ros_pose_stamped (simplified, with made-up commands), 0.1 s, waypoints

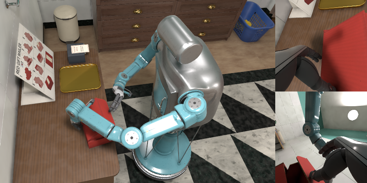R 416 51 157, 59 72 -36, -11 52 85, 57, tips 15 11 125, 21 83 126, 4 83 125. L 556 97 88, -46 25 -85, -65 57 51, 88, tips 15 5 124, 21 -99 126, 4 -99 125. Base. Camera 534 763 1234, -20 -59 -78, -97 22 8
right_pose: {position: {x: 0.4157, y: 0.0505, z: 0.1574}, orientation: {x: 0.105, y: 0.819, z: 0.480, w: 0.297}}
right_gripper: {position: 0.0568}
right_thumb: {thumb_x: 0.0152, thumb_y: 0.0111, thumb_z: 0.1248}
right_index: {index_x: 0.0212, index_y: 0.0829, index_z: 0.1256}
right_middle: {middle_x: 0.0038, middle_y: 0.0828, middle_z: 0.1252}
left_pose: {position: {x: 0.5561, y: 0.0970, z: 0.0881}, orientation: {x: 0.411, y: -0.870, z: -0.220, w: 0.159}}
left_gripper: {position: 0.0884}
left_thumb: {thumb_x: 0.0151, thumb_y: 0.0048, thumb_z: 0.1240}
left_index: {index_x: 0.0213, index_y: -0.0987, index_z: 0.1257}
left_middle: {middle_x: 0.0044, middle_y: -0.0986, middle_z: 0.1254}
base: {forward: 0.0000, left: 0.0000, turn_left: 0.000}

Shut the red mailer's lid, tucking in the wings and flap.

right_pose: {position: {x: 0.4223, y: 0.0548, z: 0.1463}, orientation: {x: 0.113, y: 0.817, z: 0.478, w: 0.303}}
right_gripper: {position: 0.0573}
right_thumb: {thumb_x: 0.0152, thumb_y: 0.0101, thumb_z: 0.1238}
right_index: {index_x: 0.0211, index_y: 0.0832, index_z: 0.1256}
right_middle: {middle_x: 0.0039, middle_y: 0.0830, middle_z: 0.1253}
left_pose: {position: {x: 0.5566, y: 0.0968, z: 0.0876}, orientation: {x: 0.412, y: -0.871, z: -0.218, w: 0.157}}
left_gripper: {position: 0.0857}
left_thumb: {thumb_x: 0.0159, thumb_y: 0.0019, thumb_z: 0.1253}
left_index: {index_x: 0.0213, index_y: -0.0982, index_z: 0.1256}
left_middle: {middle_x: 0.0045, middle_y: -0.0987, middle_z: 0.1254}
base: {forward: 0.0001, left: 0.0000, turn_left: 0.000}
